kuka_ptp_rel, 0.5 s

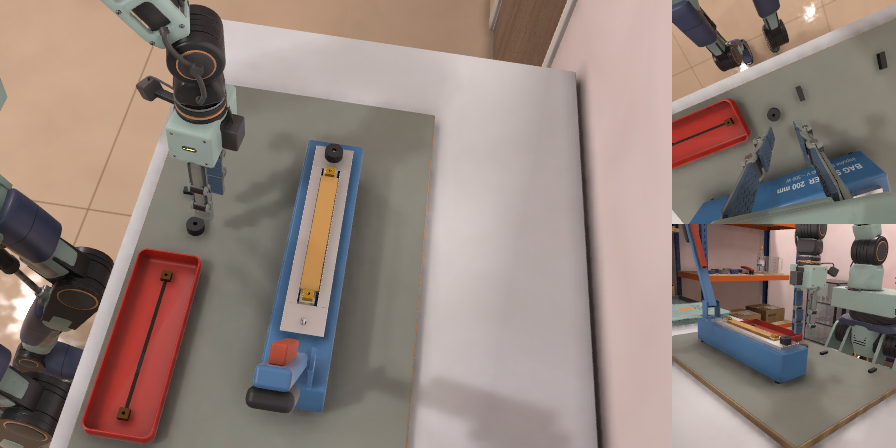R joints 2 25 11 122 -8 34 22, 429 54 90, 0 0 -100, 12 99 0, 36. Torso joints 354. Base. Camera 635 -595 988, -2 58 -82, 99 14 7

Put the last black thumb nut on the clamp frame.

PTP_REL {A1 2.49, A2 0.65, A3 1.11, A4 4.34, A5 -2.44, A6 -4.82, A7 -8.45}
